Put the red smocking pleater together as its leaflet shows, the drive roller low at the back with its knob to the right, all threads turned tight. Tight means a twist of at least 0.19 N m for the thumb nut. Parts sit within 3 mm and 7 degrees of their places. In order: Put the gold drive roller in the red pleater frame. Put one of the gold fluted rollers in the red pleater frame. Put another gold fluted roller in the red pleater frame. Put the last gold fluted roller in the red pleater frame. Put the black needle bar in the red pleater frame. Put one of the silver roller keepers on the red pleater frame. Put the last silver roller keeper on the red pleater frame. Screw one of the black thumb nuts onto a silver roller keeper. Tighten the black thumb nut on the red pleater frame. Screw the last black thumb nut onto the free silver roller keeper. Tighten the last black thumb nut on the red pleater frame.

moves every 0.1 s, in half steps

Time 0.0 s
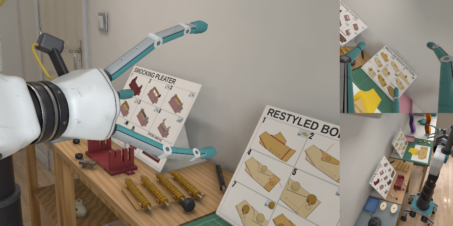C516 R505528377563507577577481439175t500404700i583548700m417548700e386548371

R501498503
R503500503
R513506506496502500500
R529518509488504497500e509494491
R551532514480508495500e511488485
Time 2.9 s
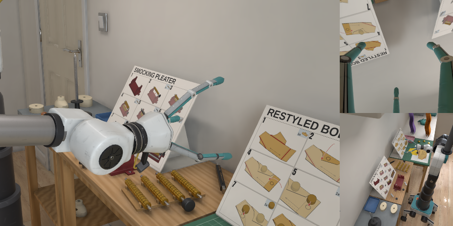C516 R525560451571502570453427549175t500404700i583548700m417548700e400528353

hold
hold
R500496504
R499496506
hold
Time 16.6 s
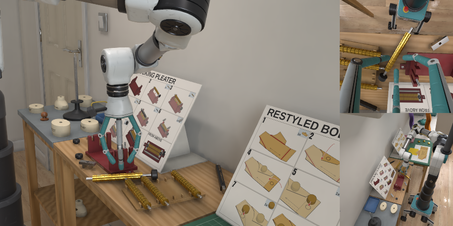C516 R470609499503600504488496599039t500474700i522513700m477513699e506497426

hold
R499512502t500501500m501500500
R499528502
R497544501
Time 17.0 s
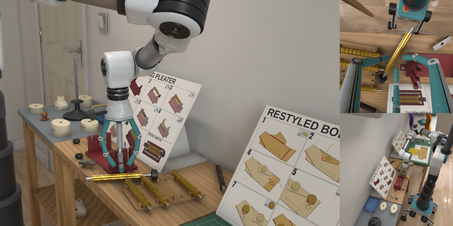C516 R470612499503600504488496599038t500475700i522513700m478513699e506498426

R497548501
R497544501
R499532502
R497518501
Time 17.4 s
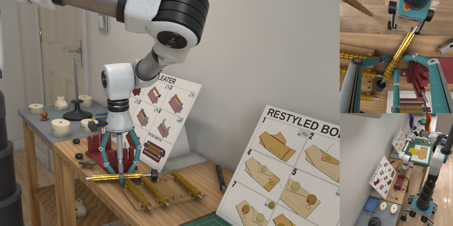C516 R470620499503600504489496599038t500475700i522513700m478513699e505503428

R497506501
hold
hold
Rt500503500i497498500m502498500
Rt500509500i492495500m507496500
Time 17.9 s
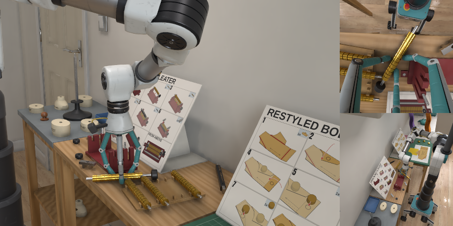C516 R470620499503600504488496599035t500477700i521512700m479512699e505504428

Rt500502499i498499499m501499499
Rt500511497i487492496m513492496
Rt500523491i471483487m529483488
Rt500535485i458475477m542475478
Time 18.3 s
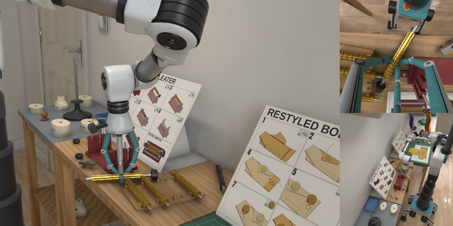C516 R470620499503600504488496599012t500482698i505508696m496508696e505504428

Rt500536484
Rt500538484i471476482m528476483
R497494501t500536485i472476483m526476483
R497478501502502496500t500535485i473475483m526475483
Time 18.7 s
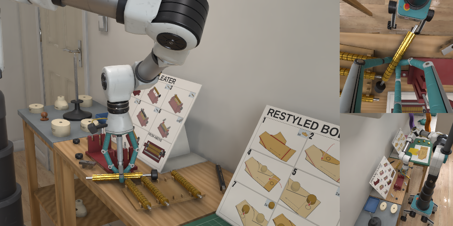C516 R470620499503600504488496599010t500483698i504508696m496508695e505504428

R496460500506506492500t500534486i474475484m525475484
R492446498514514484500
R488440497521522479500t500534486i476476485m523475485
R487436500527526475500i471483483m528481483
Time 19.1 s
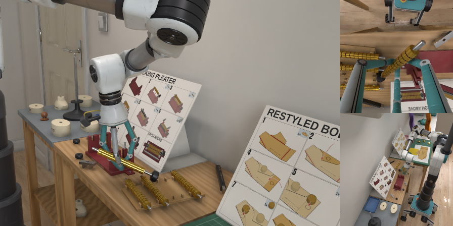C516 R470611499514598513497487599000t500491696i503496694m500503694e505501424

R486438507529530476500t500519493i479493490m517487490
R484436515531534477500t500492504i505508505m491502505
R484434521532536477500t500500501i498503502m497494502
R483434532536540479500t500507498i491499498m506489497
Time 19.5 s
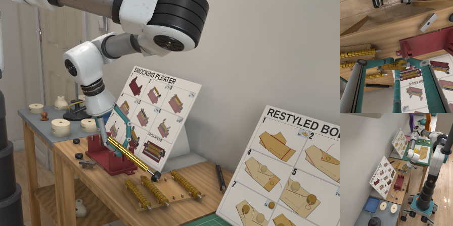C516 R469600502531591527514468594003t500487698i504499696m496505698e504504422

R482436544539544483500t500507497i493499497m507492496
R479438565540550490500t500504499i495501499m505495497
R479444585541556497500t500501500i498502501m503497499
R479460603537558506500t500500501i500503502m501498500e487548615
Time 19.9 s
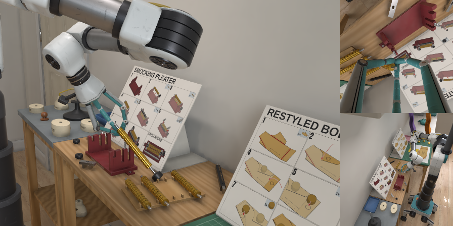C516 R467588515546581536540445574001t500489698i504499697m496504698e502514432

R480482612530558511500t500500501i504506502m496500501e493520635
R485512601520550518500t500498501i508508502m493503501e492496624
R489538581511542518500t500498501e490504585
R495540544506528516500t500498501e490510537
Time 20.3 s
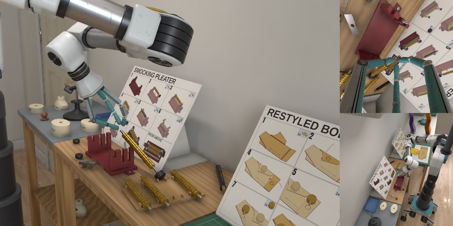C516 R465591532548582531565443551014t500486699i511506699m489507699e500517455

R496526518
Rm499500500
hold
hold
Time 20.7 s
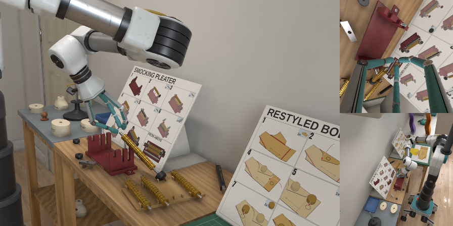C516 R465594533546583530568445548015t500486700i512507699m488507699e499518456

R497480503502498501500i501501500m499501500
R497462503507496503500t500494499i506503500m494503500
R512446483514490508500t500488499i511506500m490506500
R530446459520486514500m491505500
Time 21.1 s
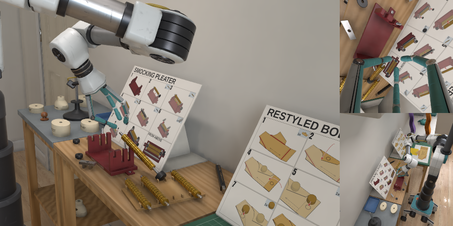C516 R465587532542583536568445548033t500476699i520511699m480511699e501515452

R551460431521480521500
R560480417521478527500
R566498414516476532500
R563512419513476534500
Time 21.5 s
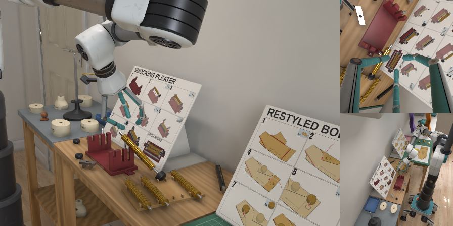C516 R475585518522584550570451552040t500474699i523513699m477513699e503502413

R562522427508478536500
R560530437503478537500
R560542451499480537500
R556552464497482536500
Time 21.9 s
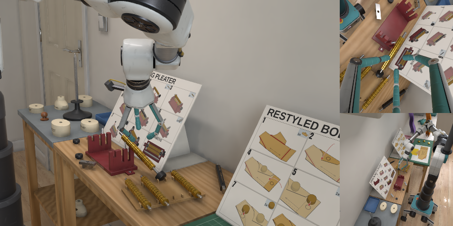C516 R484591507496586551572467561040t500474699i523513699m477513699e494493390

R541556483495486531500
R518550499496488523500
R501532507497492512500
hold
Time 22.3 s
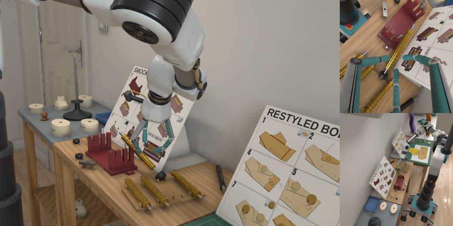C516 R488600506482586548572478566040t500474699i523513699m477513699e495497392

hold
R496498500500500500500
hold
hold
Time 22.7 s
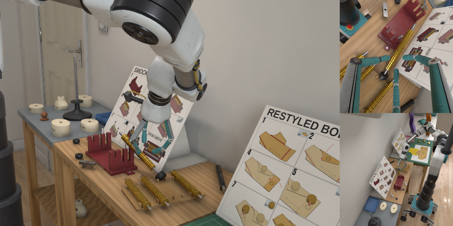C516 R488600506481586548572478566040t500474699i523513699m477513699e495498392

R497510507t500499500
R493524515t500503500i494497499m506497499
R490536522501500503500t500501500i499500500m501500500
R489538524t500503499i496498499m504497499
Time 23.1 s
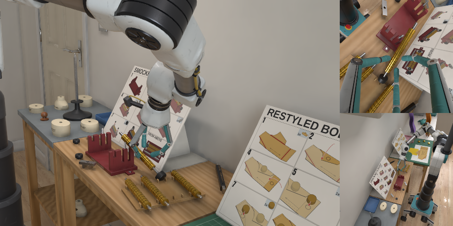C516 R487604508480585548572479566035t500475699i520512699m480512699e496500394

R490534522t500499501i503502501m497501501
R490526517
R493514510m497502501
Ri501500500
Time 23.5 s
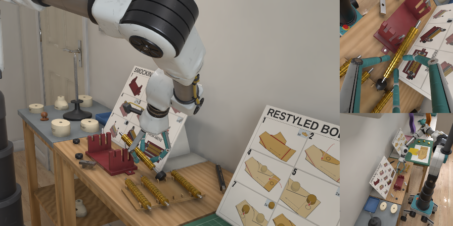C516 R486609511480585548572479566039t500474700i522513700m478513700e497503398

hold
hold
Rt500507500i495497500m505497500
Rt500512500i490494500m510494500
Rt500506498i493496498m507496498
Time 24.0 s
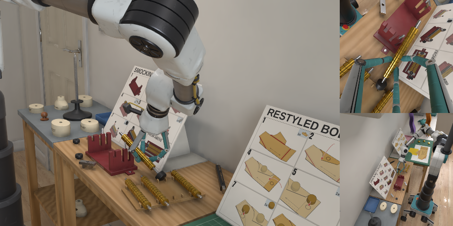C516 R486609511480585548572479566024t500481700i516509700m484509700e497503398

Rt500515494i481489492m520489492
Rt500526489i470482485m530482485
Rt500533486i465478481m536478480
Rt500534485i471479482m529479482
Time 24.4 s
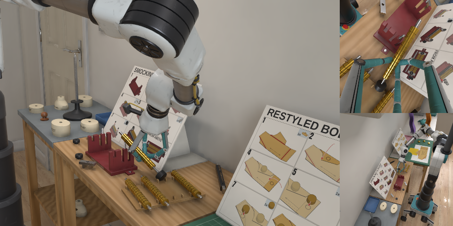C516 R486609511480585548572479566000t500492695i504502694m497502694e497504399

Rt500534486i470479482m530478482
R497496501t500521492i473485486m527485486
Rt500518494i477488489m523487489
Rt500494503i502502503m498502502
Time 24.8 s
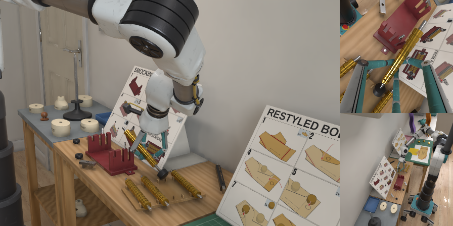C516 R486609511480585549572479566000t500494696i504501695m496502695e497504399

Rt500502500i492496498m508496498
Rt500505498i489495496m511494496
Rt500504499i493497498m507497498
Ri495499499m505498499
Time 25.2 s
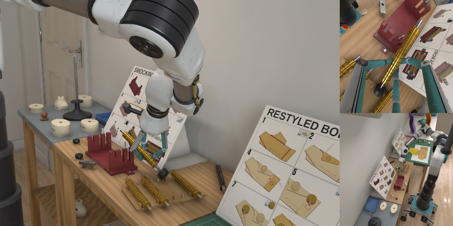C516 R486609511480585549572479566000t500490697i505501697m496502697e497504399

Rt500501500i498500500m502500500
R498494499t500500501i500501500m501500500
Rt500499501i501501501m499501501
Rt500499501i501502501
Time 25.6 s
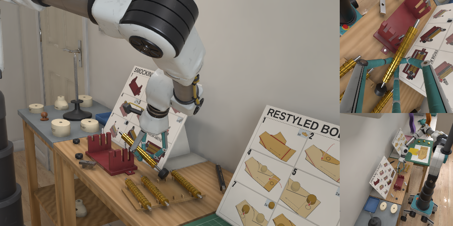C516 R486609511480585549572479566005t500487699i506503698m494504698e497504398

Ri501501501m498501501
Rt500500499i501501500
Rt500500499i502501500m498500500
Rt500514498
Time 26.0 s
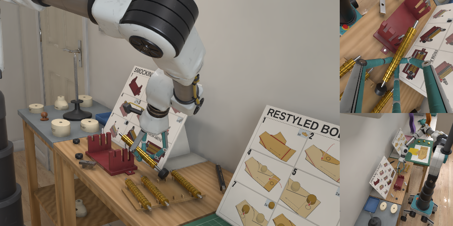C516 R486609511480585549572479566011t500485699i508506699m492506699e497503398

Rt500514498i500499500m500499499
Rt500512498i498498499m502498499
Rt500507498i498493498m503495498
Ri497493498m503494498
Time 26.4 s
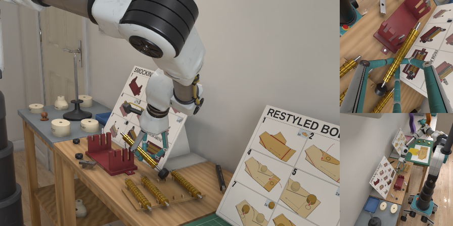C516 R486609511480585549572479566009t500489701i508508699m492508699e497504398

hold
Ri497495499
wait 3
R496478498502500496500e498486490
R494460499505502494500e497474483
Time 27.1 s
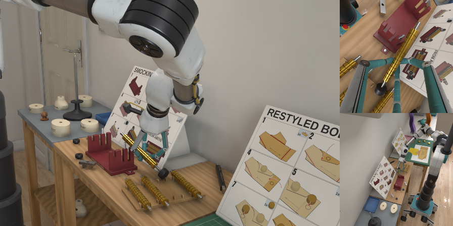C516 R486609511481585549572479566009t500489701i507507699m492507699e497503398

R485440509510510487500e496462476
R468428516513516482500e495462478
R451428535510518478500e499484493
R441436548504520477500e507510519
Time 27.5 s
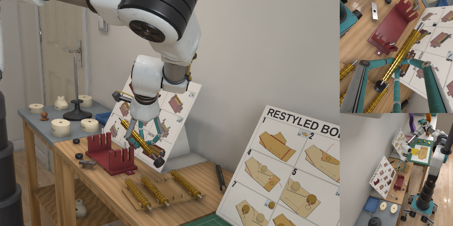C516 R482597514493583555574467559008t500489701i506507699m492507699e497497395

R438452559492522479500
R437462566481522480500
R441474567473520483500
R445488563466518487500
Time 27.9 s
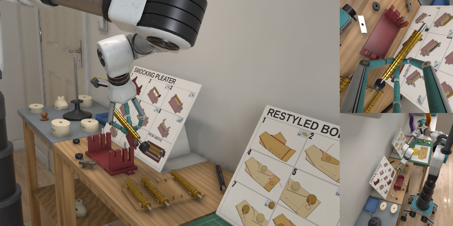C516 R473591524510587548577463552007t500489701i506506698m492506699e503502414

R454506554462516491500
R462522544461514493500
R473532530467512496500
R484536517473508496500i500499500
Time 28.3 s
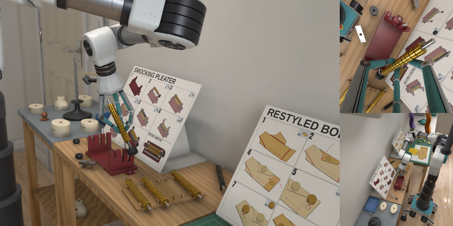C516 R466595531518595526580471553003t500492700i505503698m493506698e505506443

R491528505483504499500t500504499i500499500m502496499
hold
Rm500496499
R498500499
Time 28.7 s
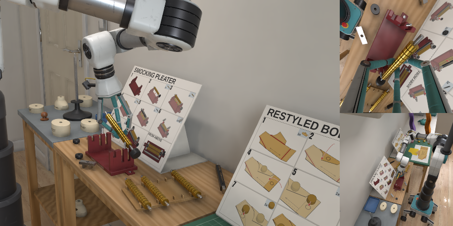C516 R466599531519597519581474553003t500492700i506503698m494506698e504508449

hold
hold
hold
R495500502
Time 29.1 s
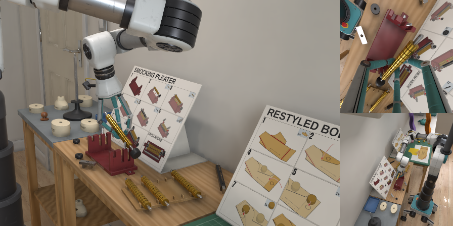C516 R466599531518597519581474553003t500492700i506503698m494506698e504508449

R493506506
R492510507
R492514507
R494514508
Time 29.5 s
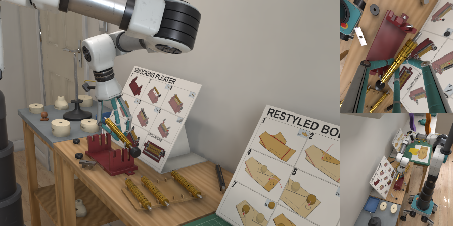C516 R465601532518597519580474554003t500492700i506503698m493506698e503509450

R494514508
R494514508
R492512507
R491510509
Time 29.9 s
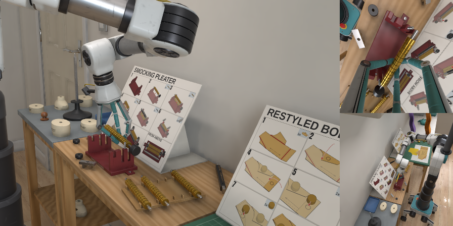C516 R464604533518597518581474554003t500492700i506503698m493505698e503511452

R491504509
R491502511
R491500509
R492498507
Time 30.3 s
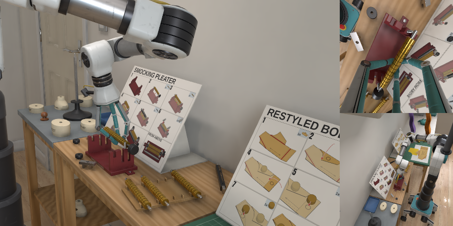C516 R463606535518597519580474554003t500492700i505504698m493505698e502512454

R496496505
hold
hold
hold
R495500502
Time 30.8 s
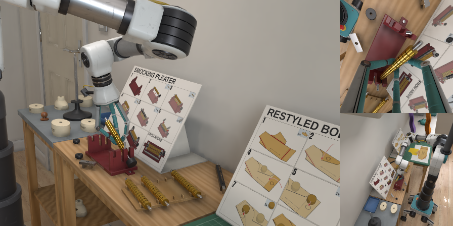C516 R463606536518597519581474553002t500492700i506503698m493505698e502512454

R495504502500502500500
R495510502
R494512504497500503500
R494514504496500505500
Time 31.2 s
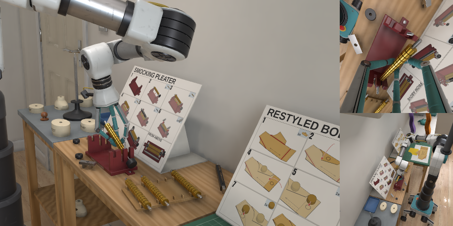C516 R462608536518597518581476553003t500492700i506503698m493505698e501514455

R494514504495500506500
R494514504497500507500
R497512503497500507500
R497510503495500506500
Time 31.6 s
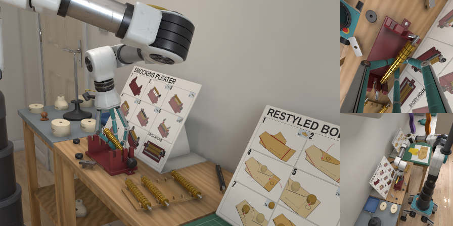C516 R462611536513598515582480554003t500492700i506503698m493506698e501515455

R497510503495500506500
R497510503494500508500
R498512504494500508500
R499514502494500508500
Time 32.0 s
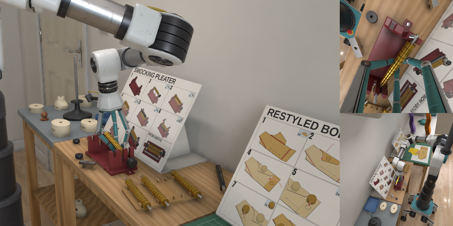C516 R461614537509599512583486555002t500493700i505503698m493505698e500516456

R497516501495500506500
R497512501497500507500t500503499
R497506501498500505500t500504499
Rt500506499
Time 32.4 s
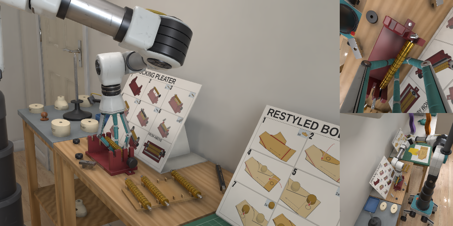C516 R461616537504599509583491555002t500494700i506504698m493505698e499518456

hold
R497498501i499498499
Ri499497499
hold
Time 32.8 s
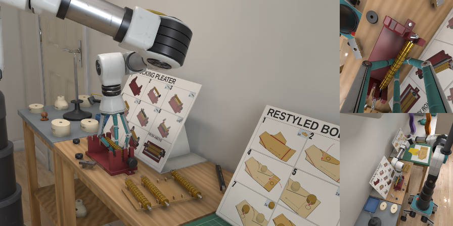C516 R461616537504600509583491555002t500495700i506504698m493505698e499518456

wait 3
R497498501
hold
hold
R497498501t500502499i500499499m500498499
Rt500499500i500499500m500500501
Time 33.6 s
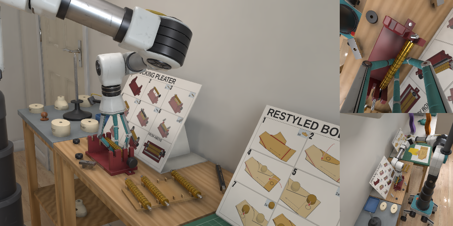C516 R461617537504599509583491555002t500494700i506504698m493505698e499518456

Ri501500500m499501500
Rt500499500i502501500m498501500
Rt500498500i502501500m498501500
Rt500498500i503501500m497501500
